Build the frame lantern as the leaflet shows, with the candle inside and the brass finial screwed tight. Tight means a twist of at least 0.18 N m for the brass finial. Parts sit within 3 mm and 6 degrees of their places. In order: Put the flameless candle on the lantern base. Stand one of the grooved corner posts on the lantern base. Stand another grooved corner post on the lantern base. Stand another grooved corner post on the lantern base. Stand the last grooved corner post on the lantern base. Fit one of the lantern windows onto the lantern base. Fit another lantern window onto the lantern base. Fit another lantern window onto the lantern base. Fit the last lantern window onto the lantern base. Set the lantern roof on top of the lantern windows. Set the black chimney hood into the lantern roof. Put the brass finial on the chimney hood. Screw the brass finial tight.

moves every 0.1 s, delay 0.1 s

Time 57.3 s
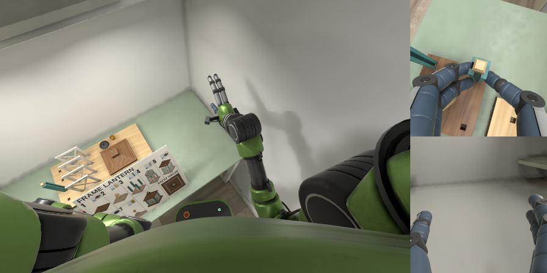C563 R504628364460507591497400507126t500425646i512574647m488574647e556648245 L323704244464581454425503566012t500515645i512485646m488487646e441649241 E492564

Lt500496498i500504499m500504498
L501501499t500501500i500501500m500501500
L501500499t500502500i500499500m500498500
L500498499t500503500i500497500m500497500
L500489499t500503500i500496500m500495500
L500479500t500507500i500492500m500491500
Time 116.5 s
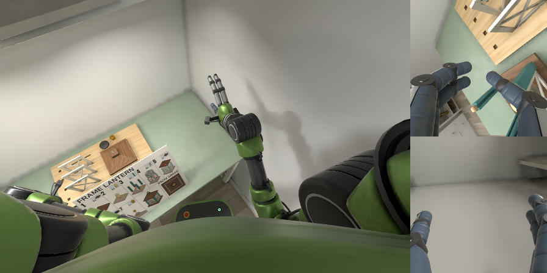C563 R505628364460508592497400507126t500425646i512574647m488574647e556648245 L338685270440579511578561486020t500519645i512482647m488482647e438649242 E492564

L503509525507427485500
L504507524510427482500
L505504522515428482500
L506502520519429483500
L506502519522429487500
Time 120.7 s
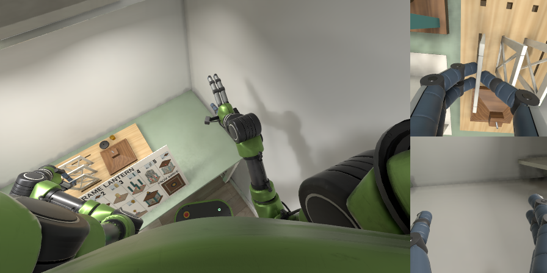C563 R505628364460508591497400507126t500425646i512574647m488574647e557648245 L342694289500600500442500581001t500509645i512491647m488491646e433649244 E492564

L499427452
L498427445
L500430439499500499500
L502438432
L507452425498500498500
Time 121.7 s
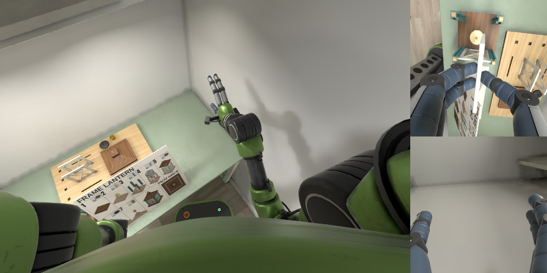C563 R505628364460507591497400507126t500425646i512574647m488574647e557648245 L346655241502600497441504581001t500509645i512491647m488491646e425648238 E492564

L510506459
L506503477
hold
hold
hold
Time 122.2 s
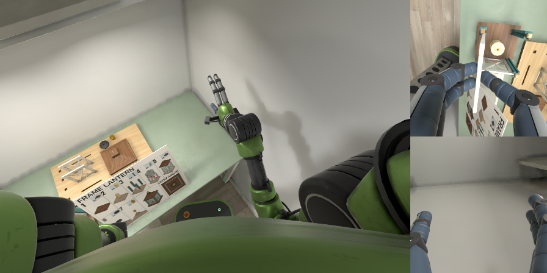C563 R505628364460507591497400507126t500425646i512574647m488574647e557648246 L350657225504600495441507581001t500509645i512491647m488491646e426648236 E492564

L501500499
hold
L501502499
L502507499500499500500
L503511499
L502513500
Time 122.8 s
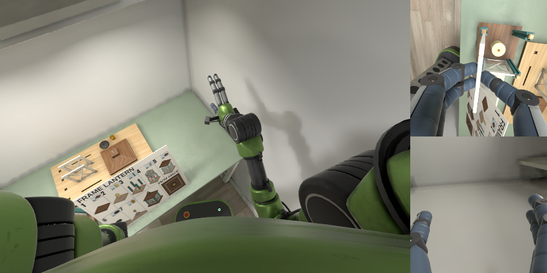C563 R505628364460507591497400507126t500425646i512574647m488574647e557648246 L350658225504600494441507580001t500509645i512491647m488491646e426648236 E492564

L502511500
hold
hold
hold
L501500499
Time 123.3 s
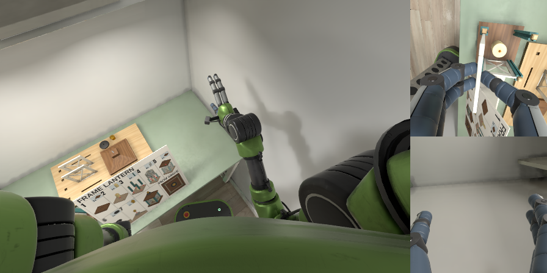C563 R505628364460508591497400507126t500425646i512574647m488574647e557648245 L350662225504600494441507580001t500509645i512491647m488491646e429648237 E492564

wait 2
L501495499
L501490500
L501486500
L501486500
L501490499
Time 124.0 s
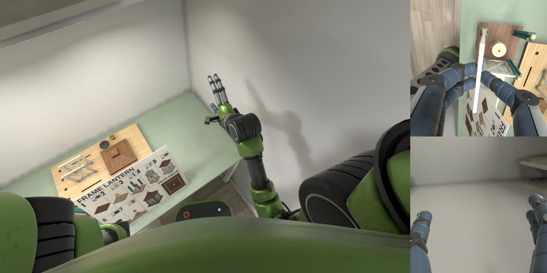C563 R505628364460507591497400507126t500425646i512574647m488574647e557648245 L350659225504600494441507580001t500509645i512491647m488491646e428648236 E492564

L501494499t500489495i500511495m500509496
hold
hold
hold
L501504500
L501508500500499500500
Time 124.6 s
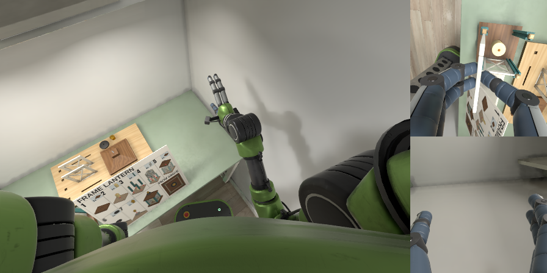C563 R505628364460508591497400507126t500425646i512574647m488574647e557648245 L350657225504600494441507580001t500509645i512492646m488491646e427648236 E492564

L501512500
L501512499
L502508499
hold
L501501499
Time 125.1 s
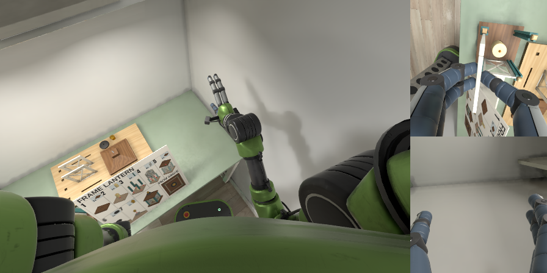C563 R505628364460508591497400507126t500425646i512574647m488574647e557648245 L350662225505600494440507580001t500509645i512492646m488491646e429648237 E492564

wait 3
L501500500
L500500500
hold
L500501499
L501502499
L501503499
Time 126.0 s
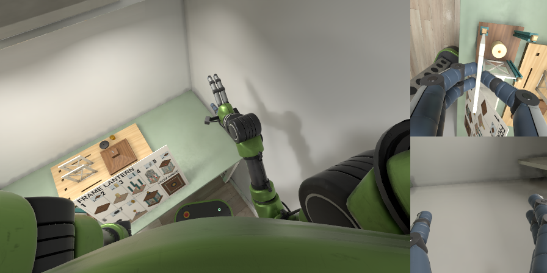C563 R505628364460508591497400507126t500425646i512574647m488574647e557648245 L350662225504600494440507580001t500509645i512492646m488491646e429648237 E492564

L501503500
L501503500
hold
L501501499
hold
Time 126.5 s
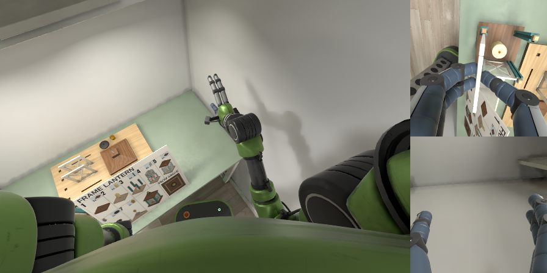C563 R505628364460508591497400507126t500425646i512574647m488574647e557648245 L350664225504600494440507580001t500509645i512492646m488491646e430648237 E492564

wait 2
L501509500
L502520500
L502533500
L502541500500500501500
L501546499
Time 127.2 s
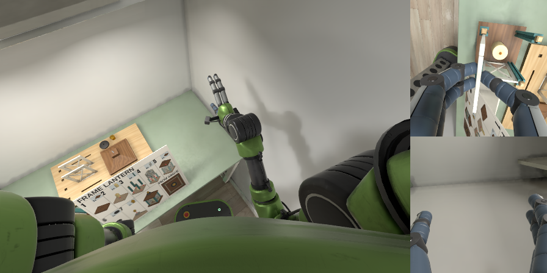C563 R505628364460508591497400507126t500425646i512574647m488574647e557648245 L350669225505600494440507580001t500509645i512492646m488491646e432649238 E492564

L502549499
L501549499
L502547500
L501539500
L501531500
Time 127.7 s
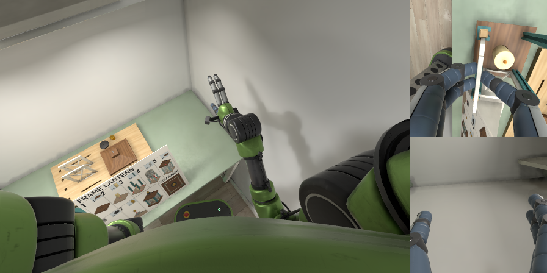C563 R505628364460508591497400507126t500425646i512574647m488574647e557648245 L350687225504600494440507580001t500509645i512492646m488491646e438649240 E492564

L501523500
L501517499
L501511499
hold
hold
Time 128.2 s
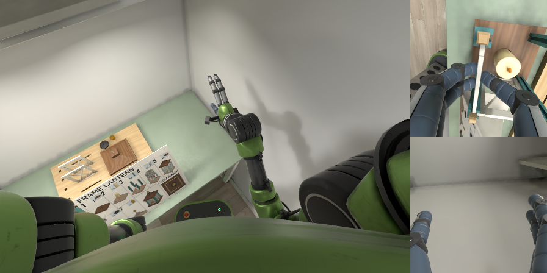C563 R505628364460508591497400507126t500425646i512574647m488574647e557648245 L350697225504600494440507580001t500509645i512492646m488491646e440649240 E492564

hold
L501499500t500492497i500509496m500507497
Lt500497499i500503499m500503499
L500498500t500501500i500499500m500499500
L500496499t500502500i500498500m500498500
L501487499t500503500i500497500m500497500
L501478501t500504500i500496500m500496500
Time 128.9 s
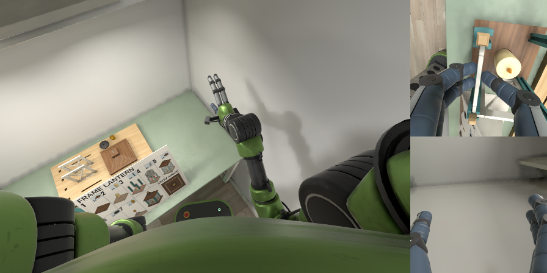C563 R505628364460508591497400507126t500425646i512574647m488574647e557648245 L350697225504600494440507580005t500512645i512490647m488489646e440649240 E492564

L499473511t500506500i500493500m500494500
L495474525501500500500t500506500m500495500
L491480546501501500500
L487485565502501501500m500498500
L485489578
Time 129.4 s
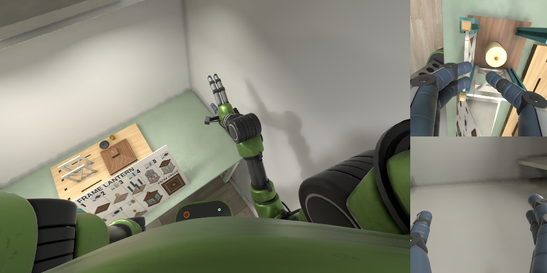C563 R505628364460507592497400507126t500425646i512574647m488574647e557648246 L348688234503600495440506580019t500519645i512483647m488483646e439649240 E492564

L484491585502501501500
L485495587502501501500
L485500588503501501500
L485506588503501502500
L485510587503501502500
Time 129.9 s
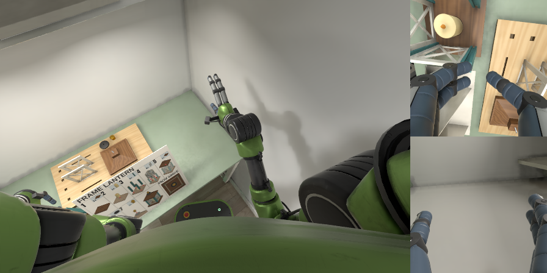C563 R505628364460508592497400507126t500425646i512574647m488574647e557648245 L341686267503600496441505581020t500519645i512482647m488482646e434649242 E492564

L486513584503501502500
L488513578503501502500
L490511564
L493508548
L496504528502500501500
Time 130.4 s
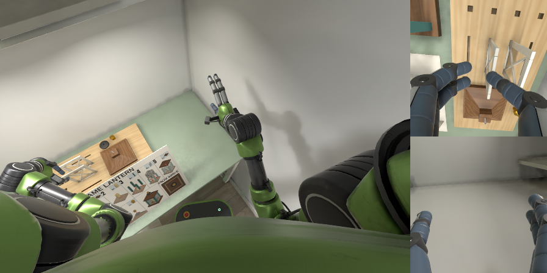C563 R505628364460508591497400507126t500425646i512574647m488574647e557648245 L335691297501600498442502581020t500519645i512482647m488482646e424647248 E492564

hold
L500500504
hold
hold
hold
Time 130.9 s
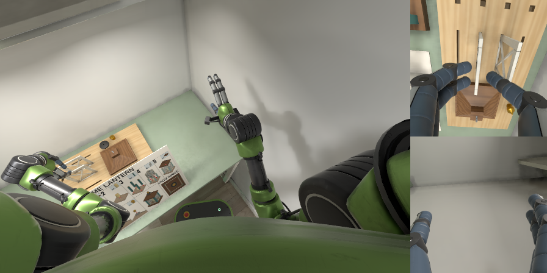C563 R505628364460508591497400507126t500425646i512574647m488574647e557648245 L334692303500600500442500581020t500519645i512482647m488482646e421646251 E492564

L501509499
L501519499
L501527499
L501527499
L501519499
hold
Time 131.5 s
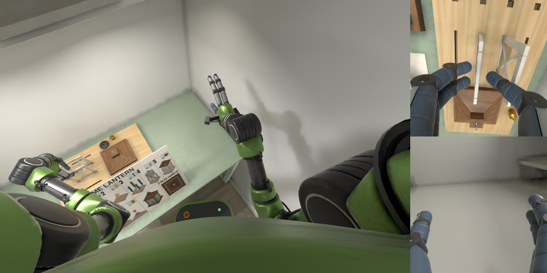C563 R505628364460508591497400507126t500425646i512574647m488574647e557648245 L334699303500600500442500581020t500519645i512482647m488482646e422647251 E492564

hold
L501500499
hold
hold
Lt500496500i500505500m500505500
hold
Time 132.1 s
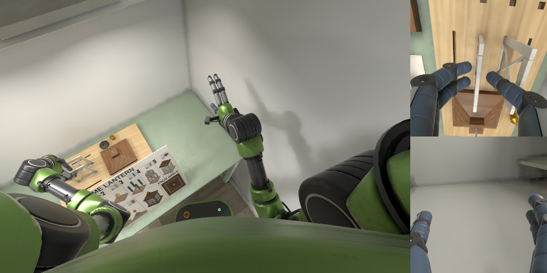C563 R505628364460508591497400507126t500425646i512574647m488574647e557648245 L334702303500600500442500582020t500519645i512482647m488482646e422647250 E492564

Lt500496500i500505500m500505500
Lt500496501i500506500m500505500
L501499499t500496501i500506500m500505500
Lt500495500i500506500m500505500
Lt500494500i500506500m500505500
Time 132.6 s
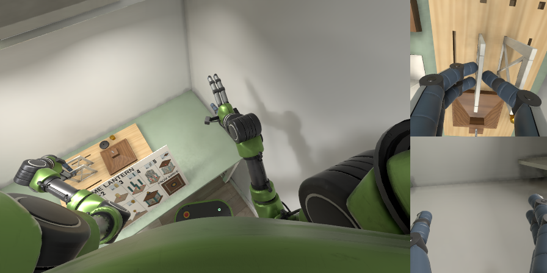C563 R505628364460508591497400507126t500425646i512574647m488574647e557648245 L334702303500600500442500582005t500512646i512491647m488490647e422647250 E492564

Lt500499499i500501499m500505500
Lt500496498i500504498m500502499
Lt500491495i500508496m500505497
Lt500486493i500511495m500508495
Lt500486494m500509496
L501493499m500509496
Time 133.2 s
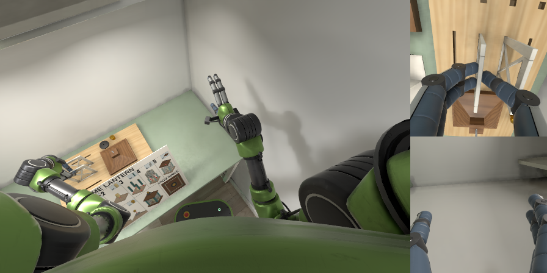C563 R505628364460508591497400507126t500425646i512574647m488574647e557648245 L334702303500600500442500582001t500510645i512492647m488492646e422647250 E492564

L501482499
L500469494
L499459484499499500500
L498452468499499499500
L498447453498499498500
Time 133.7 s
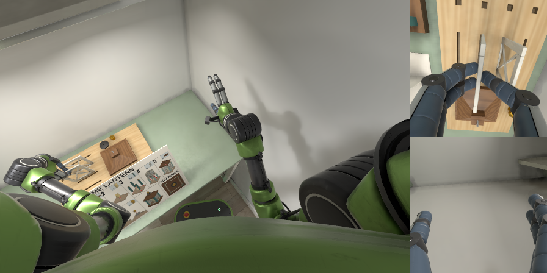C563 R505628364460508591497400507126t500425646i512574647m488574647e557648245 L334693300500600500442500581001t500510645i512492647m488492646e422647250 E492564

L497445441
L497445434498499498500
L497446430498499498500
L497446429498499498500
L497449429498499498500
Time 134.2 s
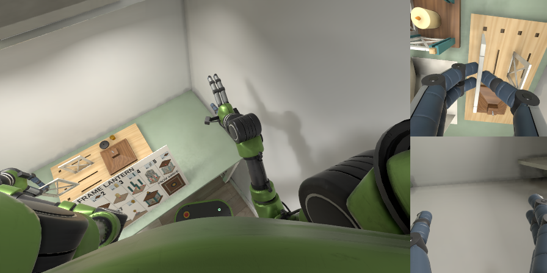C563 R505628364460507591497400507126t500425646i512574647m488574647e557648245 L332672277502600498441503580001t500510645i512492647m488492646e421647246 E492564

L497454430498500498500
L499464436498500498500
L501477447497501498500
L502489463497501499500
L502495479
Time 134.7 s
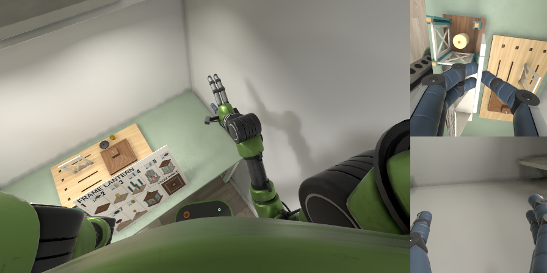C563 R505628364460507591497400507126t500425646i512574647m488574647e557648245 L332658253504600496441506580001t500510645i512492647m488492646e415645241 E492564

hold
hold
hold
hold
L502504499
L502509498501499501500
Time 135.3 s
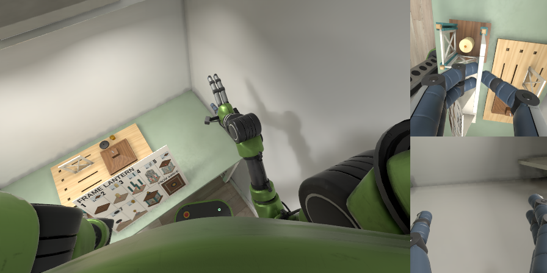C563 R505628364460508591497400507126t500425646i512574647m488574647e557648245 L332657249504600494441507580001t500510645i512492647m488492646e414645240 E492564

L503513498
L503514498502499501500
hold
L502505499
hold
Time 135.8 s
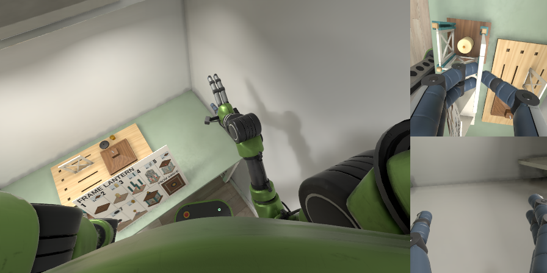C563 R505628364460508591497400507126t500425646i512574647m488574647e557648245 L332662249503600496440505580001t500510645i512492647m488492646e417646240 E492564

hold
hold
L501500499500499501500
L500500499
L500501499t500488495i500511495m500510495
L500501499500499500500
